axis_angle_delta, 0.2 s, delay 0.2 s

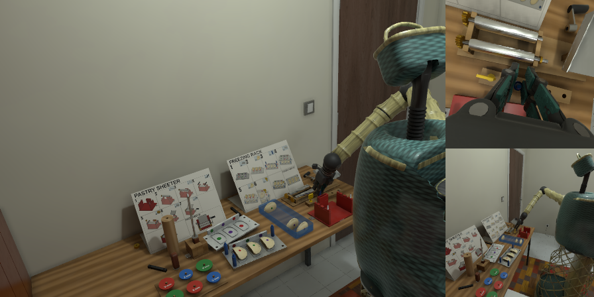R 716 -257 74, 46 -3 -89, -5 -100 1, 16. Base. Camera -507 886 1046, 83 -40 -39, -48 -87 -11

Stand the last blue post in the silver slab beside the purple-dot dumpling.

position: -0.1 0.0 1.1; gripper: 0.0
base: 0.0 0.0 0.0
